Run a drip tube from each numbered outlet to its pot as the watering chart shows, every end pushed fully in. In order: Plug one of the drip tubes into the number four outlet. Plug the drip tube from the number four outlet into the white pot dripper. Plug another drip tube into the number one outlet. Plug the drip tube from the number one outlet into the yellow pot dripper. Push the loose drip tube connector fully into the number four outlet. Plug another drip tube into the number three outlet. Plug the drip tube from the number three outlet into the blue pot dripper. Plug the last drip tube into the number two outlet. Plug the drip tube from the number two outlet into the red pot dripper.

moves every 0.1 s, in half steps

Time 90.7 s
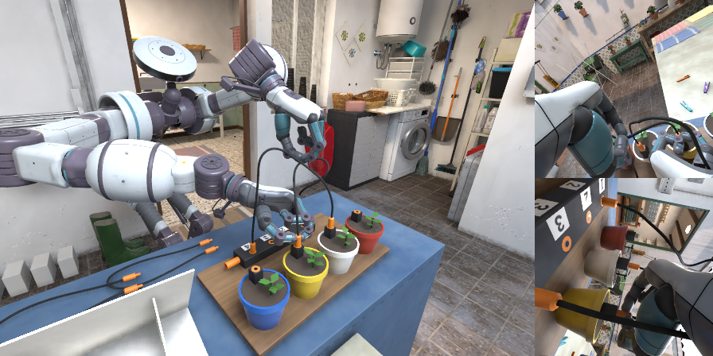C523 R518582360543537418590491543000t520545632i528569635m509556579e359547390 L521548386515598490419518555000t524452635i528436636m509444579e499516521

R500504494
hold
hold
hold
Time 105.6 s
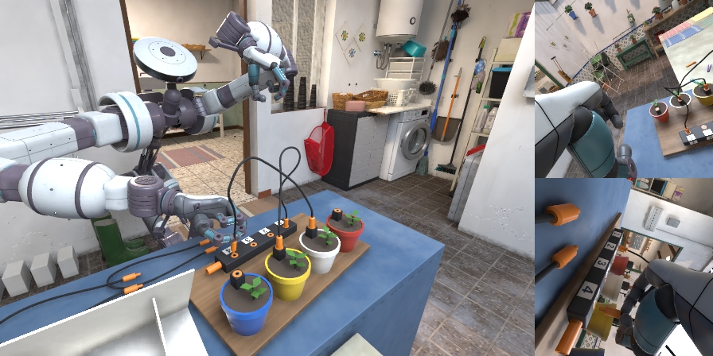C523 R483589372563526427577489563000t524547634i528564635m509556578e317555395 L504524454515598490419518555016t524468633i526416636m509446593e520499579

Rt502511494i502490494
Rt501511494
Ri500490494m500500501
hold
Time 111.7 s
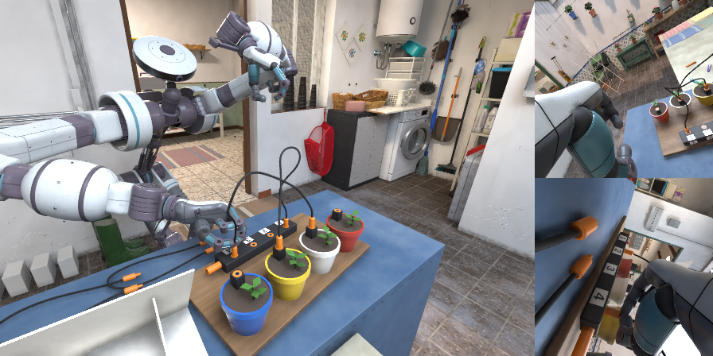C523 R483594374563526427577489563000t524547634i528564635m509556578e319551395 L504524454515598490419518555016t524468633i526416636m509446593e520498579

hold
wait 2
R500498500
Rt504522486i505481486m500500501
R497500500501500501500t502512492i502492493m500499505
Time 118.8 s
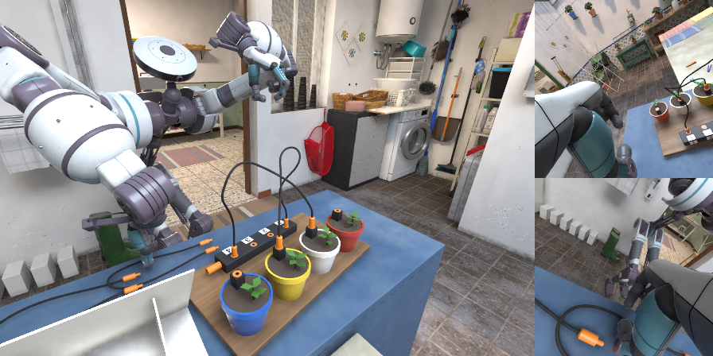C523 R425611383499600500452500588010t524537633i526580635m509555593e361496403 L504524454515598490419518555016t524468633i526416636m509446593e520498579

R501510499
R500512500
R500514500
R500512500
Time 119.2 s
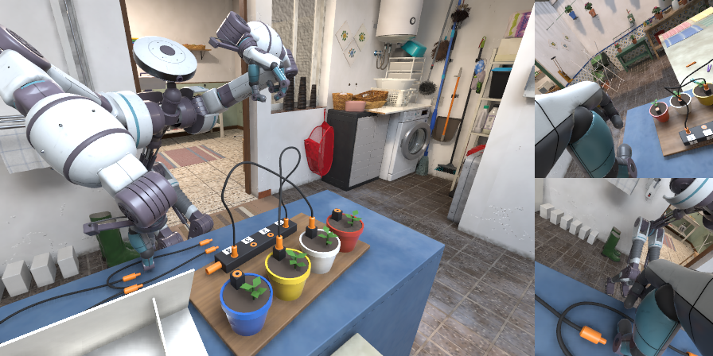C523 R425613383499600500452500588010t524537633i526580635m509555593e362497402 L504524454515598490419518555016t524468633i526416636m509446593e520498579

R500512500
R500500500
hold
Ri499500502
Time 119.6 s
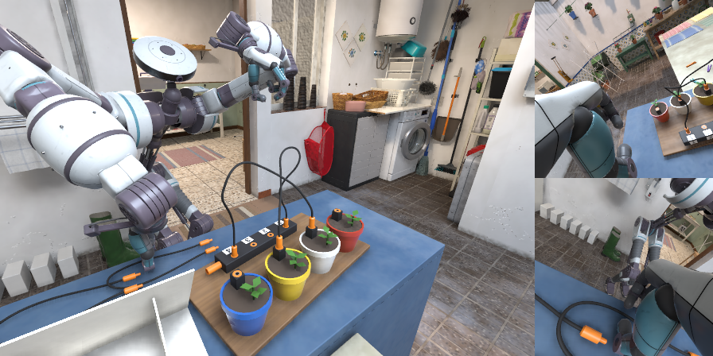C523 R425614383499600500452500588009t524537633i526579635m509555593e362497402 L504524454515598490419518555016t524468633i526416636m509446593e520498579

Ri499500501
Ri500500501
hold
Rt500501500i500499500
Rt500504500i500495500
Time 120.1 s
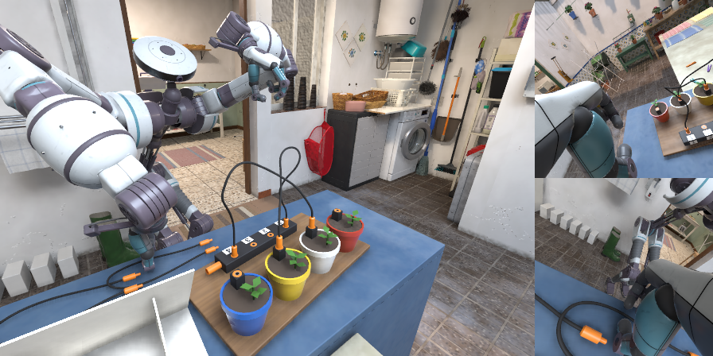C523 R425614383499600500452500588008t524538633i526578635m509555593e362497402 L504524454515598490419518555016t524468633i526416636m509446593e520498579

hold
Rt500504500i500495500
Ri500495500
Rt500503500i500495500
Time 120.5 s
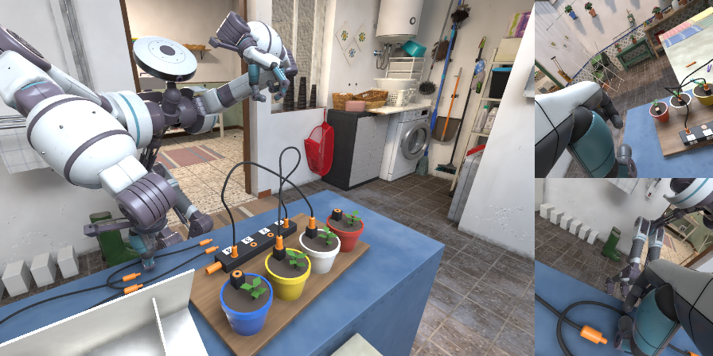C523 R425614383499600500452500588000t524542633i527571635m509555593e362497402 L504524454515598490419518555016t524468633i526416636m509446593e520498579

Rt500503500i500495500
Rt500504500i500496500
Rt500504500i500496500
Rt500504500i500496500
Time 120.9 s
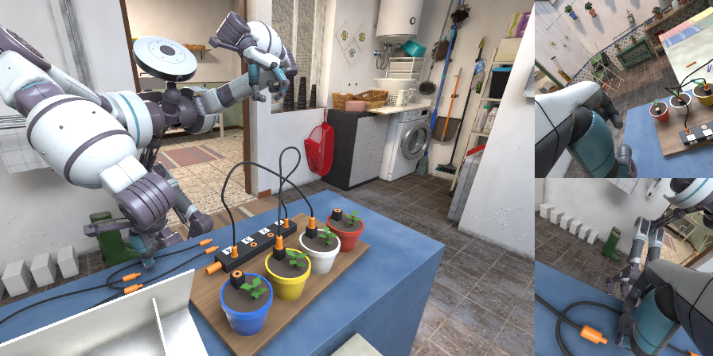C523 R425614383499600500452500588000t524547633i528566635m509555593e362497402 L504524454515598490419518555016t524468633i526416636m509446593e520498579

Rt500504500i500496500
Rt500504500i500496499
Rt500505500i501496499
Rt501507496i501493496m500500498
Rt502515491i503485491m500499496
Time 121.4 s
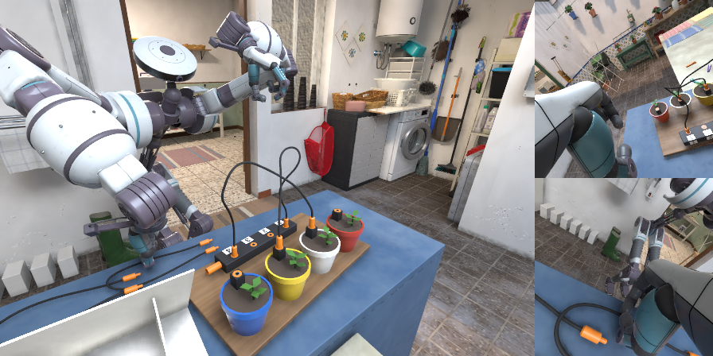C523 R425614383500600500452500588000t524548634i528565636m509555592e362497402 L504524454515598490419518555016t524468633i526416636m509446593e520498579

Rt504522486i505479485
Rm500500496
R500500500m500500496
R500492500m500500496
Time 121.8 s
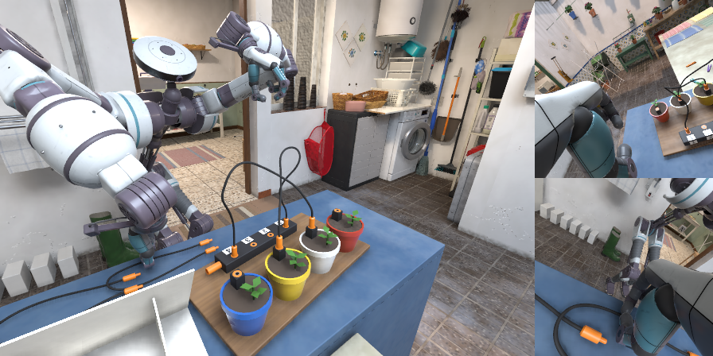C523 R425613383500600500452500588000t524548634i528565636m509554587e362497402 L504524454515598490419518555016t524468633i526416636m509446593e520498579

R500482500m500500496
R500468500m500500496
R500454500m500500496
R501440501m500500496
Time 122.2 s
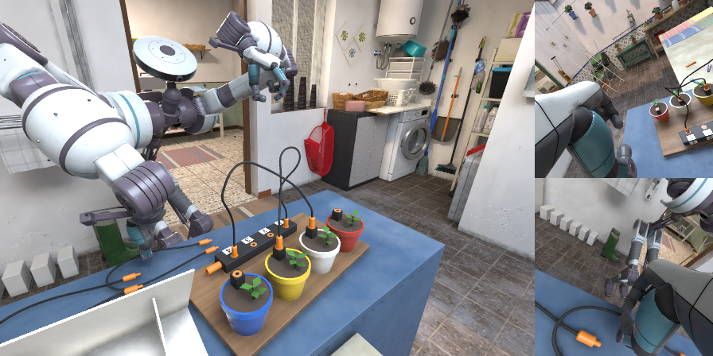C523 R425606382500600500452500588000t524548634i528565636m509554581e360495404 L504524454515598490419518555016t524468633i526416636m509446593e520498579

R501428501m500501497
R501416501
R501408501m500501499
R501402501
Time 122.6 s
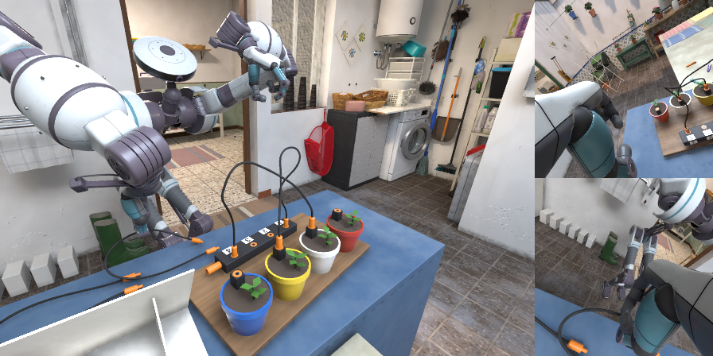C523 R425589383500600499452500588000t524548634i528565636m509555579e356488407 L504524454515598490419518555016t524468633i526416636m509446593e520498579

R501402501
R503402503
R506404503
R506402503
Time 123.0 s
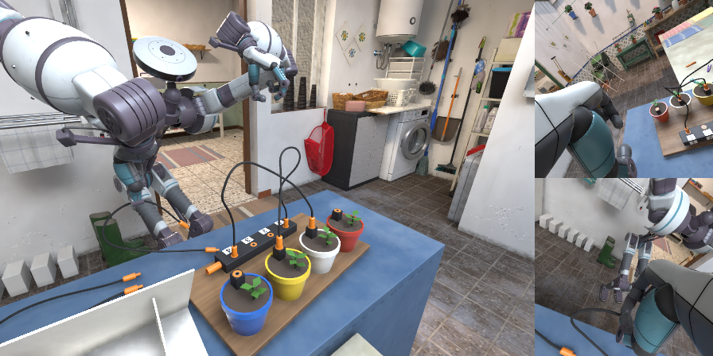C523 R426572383500600499452501588000t524548634i528565636m509555579e353481412 L504524454515598490419518555016t524468633i526416636m509446593e520498579

R507404504
R510404507
R516406509e502480516
R520406511e499494504
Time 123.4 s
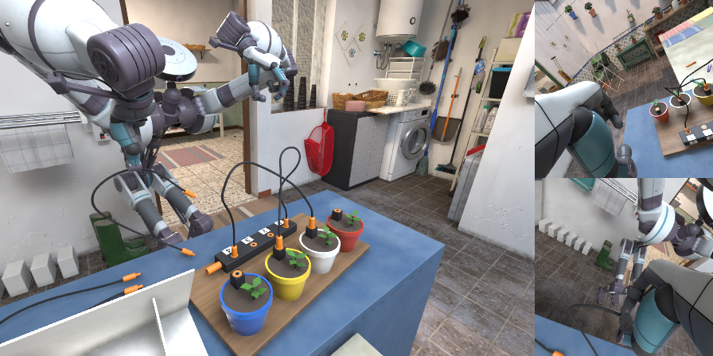C523 R429550385500600499452500588000t524548634i528565636m509555579e353475417 L504524454515598490419518555016t524468633i526416636m509446593e520498579

R523414511e506494505
R524424512
R526434513
R524446515e519488512
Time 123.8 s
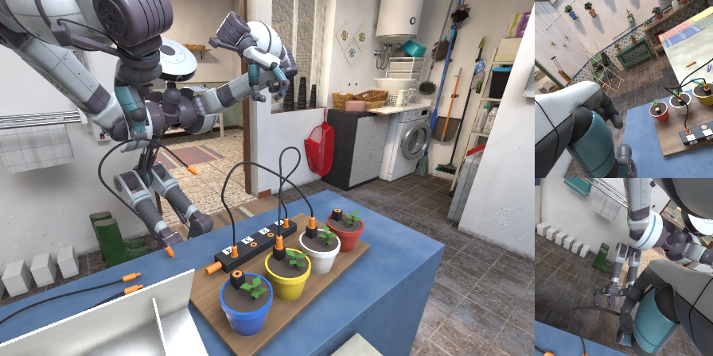C523 R433534387500600500452500588000t524548634i528565636m509555579e355472419 L504524454515598490419518555016t524468633i526416636m509446593e520498579

R520458511e513498504
R516472507
R510484504
hold
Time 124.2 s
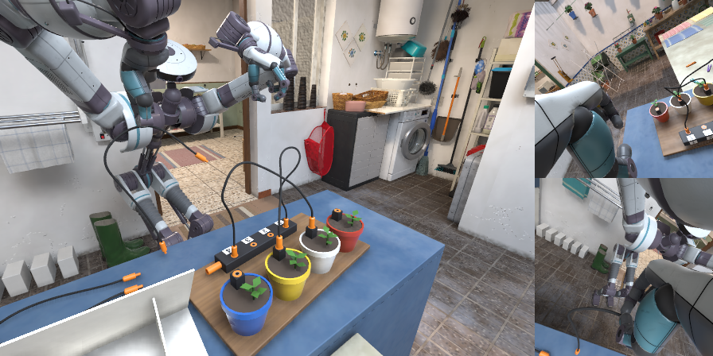C523 R436529389499600500452500588000t524548634i528565636m509555579e358471420 L504524454515598490419518555016t524468633i526416636m509446593e520498579

hold
hold
hold
hold
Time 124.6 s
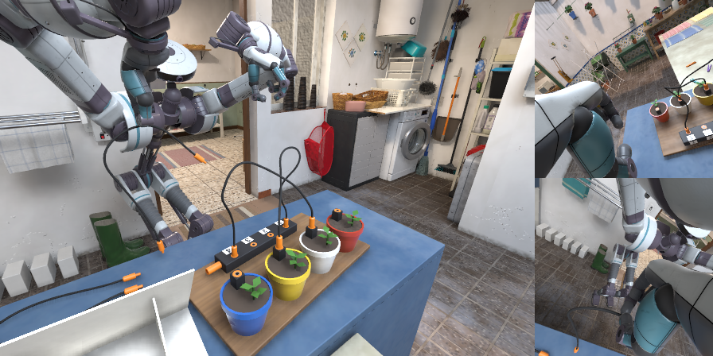C523 R436529389499600500452500588000t524548634i528565636m509555579e358471420 L504524454515598490419518555016t524468633i526416636m509446593e520498579

hold
hold
R500498500
hold
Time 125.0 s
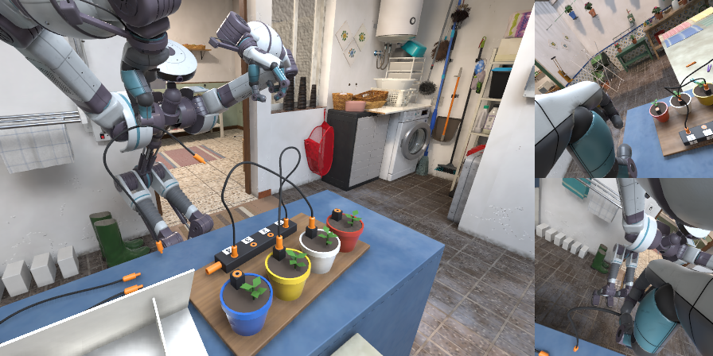C523 R436529389499600500452500588000t524548634i528565636m509555579e358471420 L504524454515598490419518555016t524468633i526416636m509446593e520498579

hold
hold
hold
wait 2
R500498500500504500500
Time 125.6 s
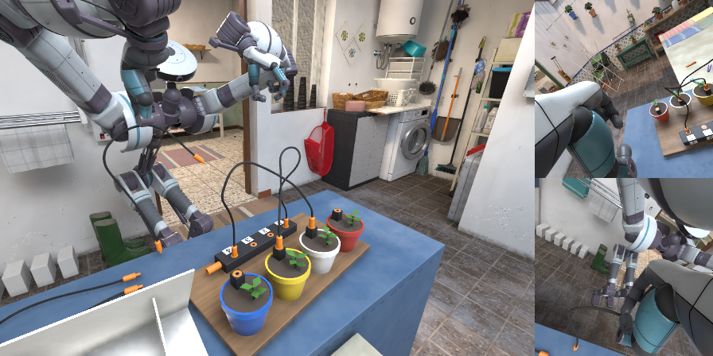C523 R436529389500600500452500588000t524548634i528565636m509555579e358471420 L504524454515598490419518555016t524468633i526416636m509446593e520498579

R501494501500506500500
R500490503503512500500
R502486504504516501500
R502484504507520501500
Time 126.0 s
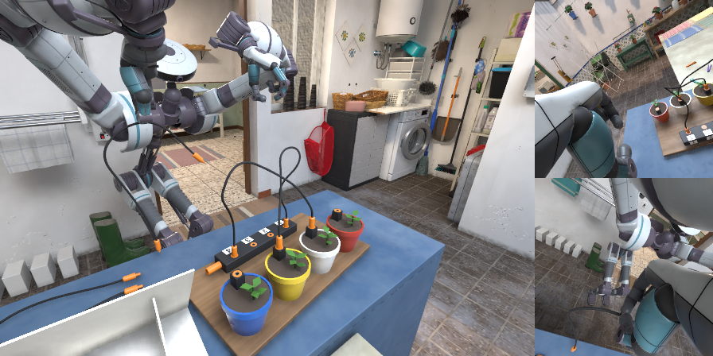C523 R436527389499600501457499590000t524548634i528565636m509555579e358471420 L504524454515598490419518555016t524468633i526416636m509446593e520498579

R503482506507524501500e490508493
R503478506507532501500e480518484
R503476506510536501500e478512488 L499502499500502500500
R503474506511542500500e480494503 L490510493504508498500
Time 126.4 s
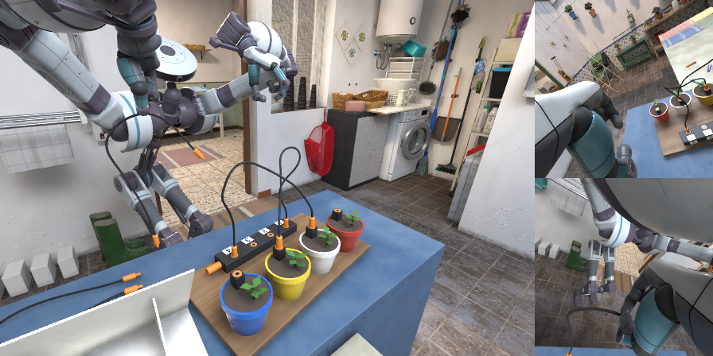C523 R437523391499600507478493597000t524548634i528565636m509555579e355473418 L504524454515598490419518556016t524468633i526416636m509446593e520498579

R504472507513546498500e476486511 L481518488507518496500
R506468511513550498500e465490511 L470530482513530493500
R505468510514554497500t504523486 L465534478515538490500
R506470508514556497500 L464536477517542488500
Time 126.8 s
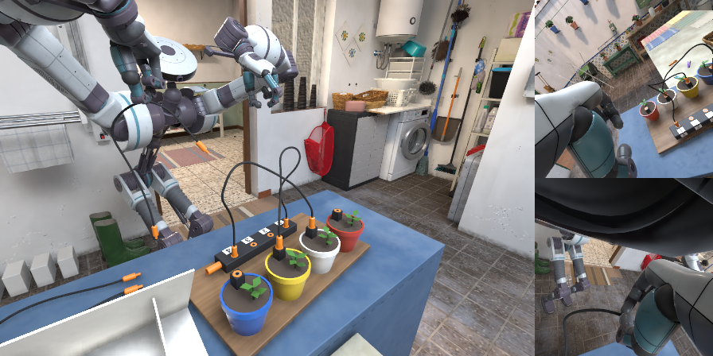C523 R439517393503599515512485598000t524548634i528565636m509555579e349470420 L499529451518598495431516571016t524468633i526416636m509446593e520500576

R507472507515558495500i505479485 L465532478517546485500
R510474510515558492500 L467532480515546484500e505514491
R510474510512558490500 L468532484512546484500e503512491
R510478510511558488500t504523485 L468528484511546483500e504512496
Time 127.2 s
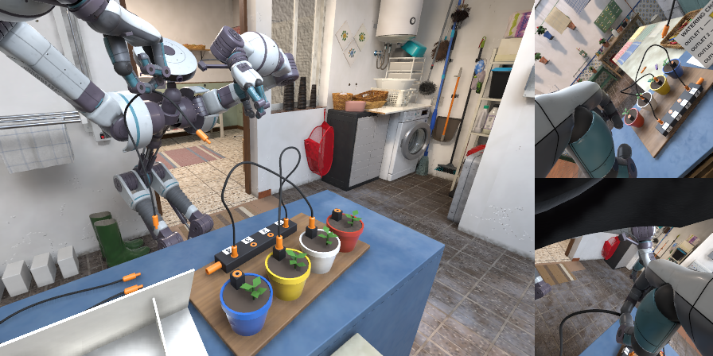C523 R441511395513597521548475584000t524549634i528565636m509555579e337469423 L493536447528596499458514590016t524468633i526416636m509446593e521503573

R510480510511558488500 L470526485511548483500
R514482508510558487500 L470526485509548481500
R517484505510558487500 L471530487508546480500
R519486507508558486500 L473530488505546477500e509518503
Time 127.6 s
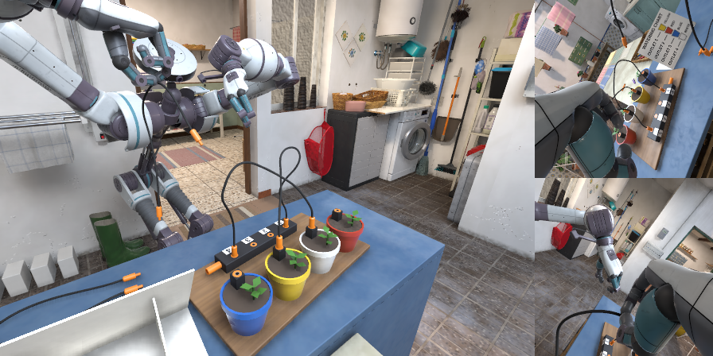C523 R444508396526594521572467561000t523549634i528565636m509555579e322467430 L488541444538592495488511599016t524468633i526416636m509446593e522506572

R520488505507558484500 L474526489504546479500e509518505
R521488504502558483500 L473526491501546479500e510520510
R523490502502558483500 L476528491501546479500e512526508
R526492502501558484500 L476530491498546479500e513528512
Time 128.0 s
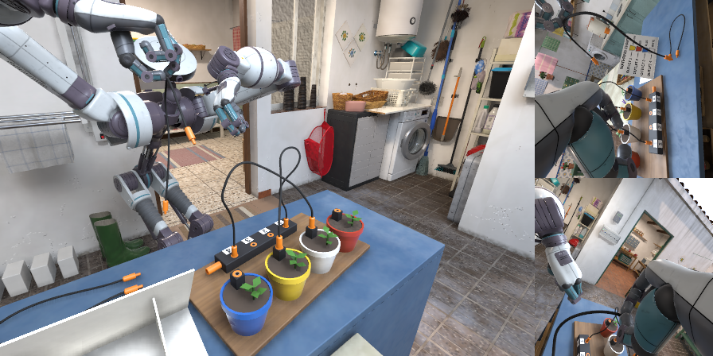C523 R450505396543590511587456523000t523548634i528565636m509555579e310463440 L482546441550584481525507597016t524468633i526416636m509446593e524510573

R528494499500558483500 L477530489495546479500e513530512
R531494499497558483500 L476530491494546480500
R531496499495558485500 L476528491492546479500
R531496496494554486500 L476530491491546480500
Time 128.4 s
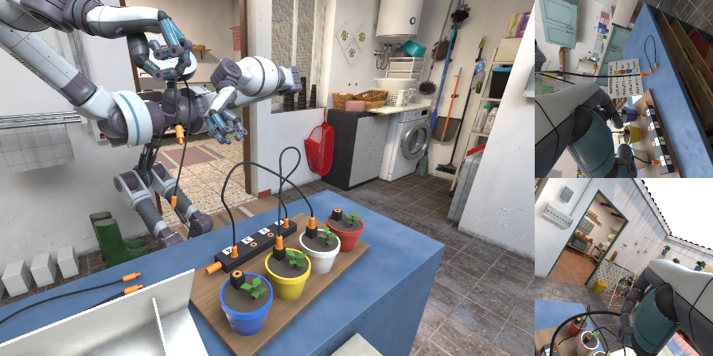C523 R456504395552585492584447488000t523548635i528564636m509555579e307456452 L477552438553575461555504583016t524468633i526416636m509446593e526516575

R531496496495548487500 L479530491490546482500
R525494496494534489500 L483524492490536488500
R517496497494522492500 L487518493491524492500e506518511
R508502497496516496500e503498503 L491512495494516495500
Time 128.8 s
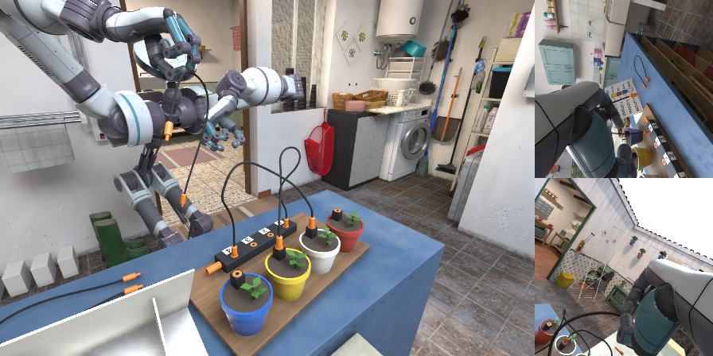C523 R461502394554581477574441469000t523548635i528564636m509555579e310451459 L473556436548567443574503567016t524468633i526416636m509446593e529523578

R504504498499514499500e498508490 L491510495494514495500
R506506500500514500500 L493510496496514496500
R511504500499516499500 L491512495494516495500
R514502497497518497500e484542441 L486520492491526492500
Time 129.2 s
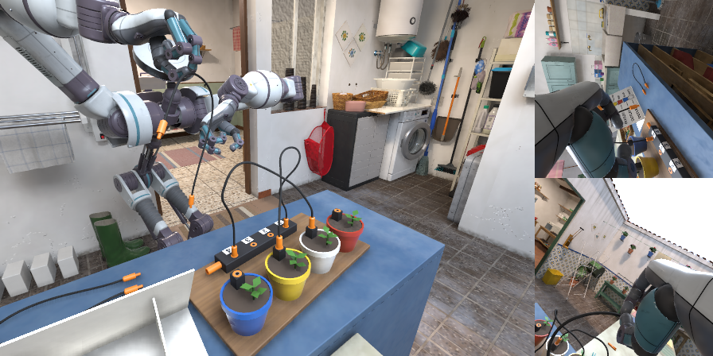C523 R463503393553580471571440462000t523548635i528564636m509555579e310453455 L471558435545563436581502559016t524468633i526416636m509446593e529525579

R518500495497522494500e489552427 L477534486486538489500
R518500495497522494500e500544434 L473540482483544489500
R517498497497520494500e507532449 L473542482481542491500
R513496498498514496500e510522463 L476534485484534493500
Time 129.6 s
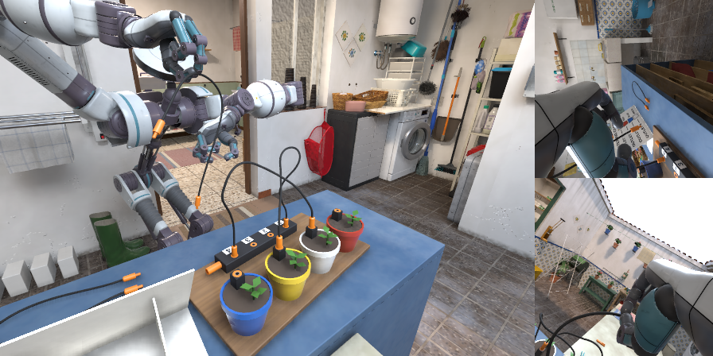C523 R466503391550578462563437454000t523548635i528564636m509555579e309461443 L466565431529552420594500535016t524468633i526416636m509446593e531530580

R508498500497510497500e508518471 L480530489489524495500
R504500498499506499500 L487516493494514497500
L493506496497506500500
L499500499
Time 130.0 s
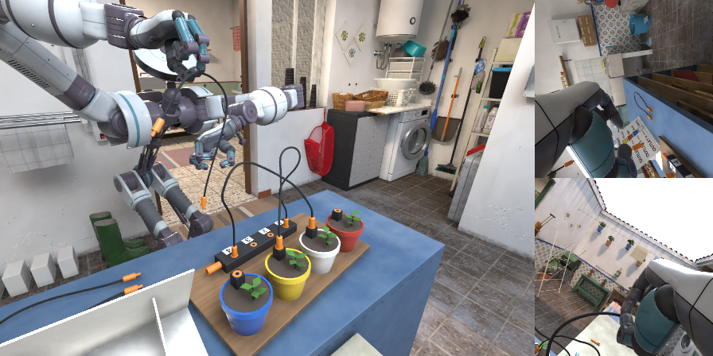C523 R467503391549577459559436451000t523548635i528564636m509555579e310463440 L462568429521547414597500523016t524468633i526416636m509446593e531533579

hold
hold
hold
hold
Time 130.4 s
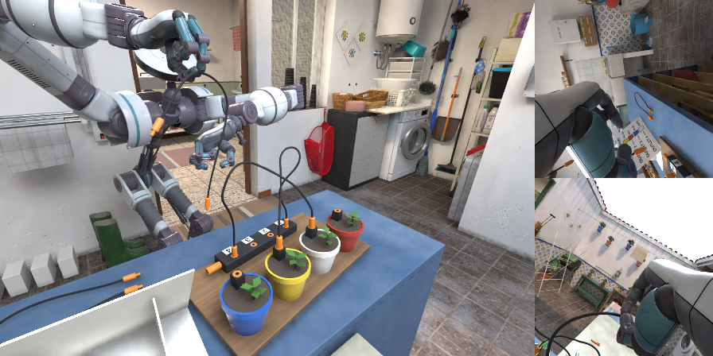C523 R467503391549577459559436451000t523548635i528564636m509555579e310463440 L462568429521547414597500523016t524468633i526416636m509446593e531533579

hold
hold
hold
hold
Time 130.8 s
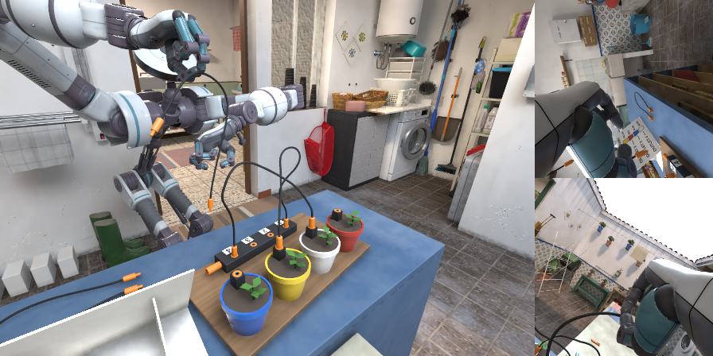C523 R467503391550577459559436451000t523548635i528564636m509555579e310463440 L462568429521547414597500523016t524468633i526416636m509446593e531533579

hold
hold
hold
hold
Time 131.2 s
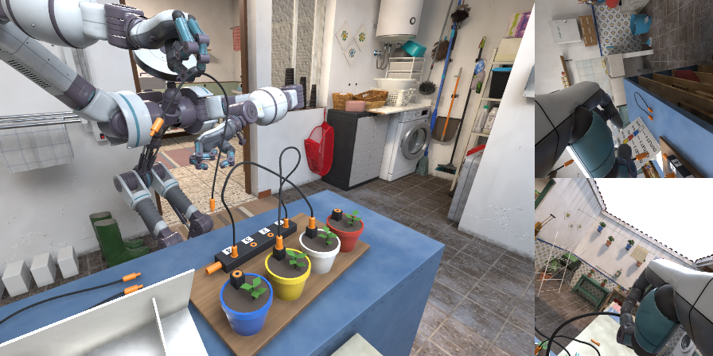C523 R467503391550577459559436451000t523548635i528564636m509555579e310463440 L462568429521547414597500523016t524468633i526416636m509446593e531533579

hold
hold
hold
hold
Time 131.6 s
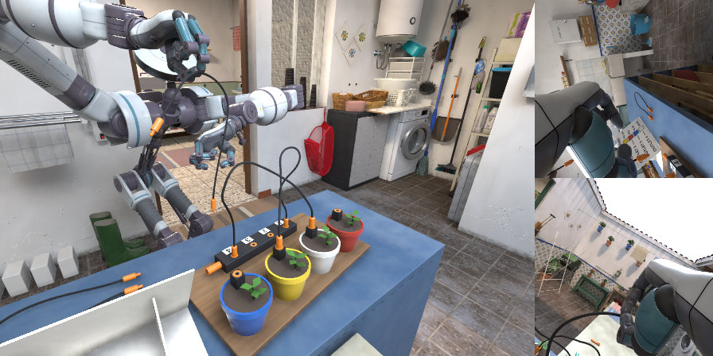C523 R467503391550577459559436451000t523548635i528564636m509555579e310463440 L462568429521547414597500523016t524468633i526416636m509446593e531533579

hold
hold
hold
hold
L502498480
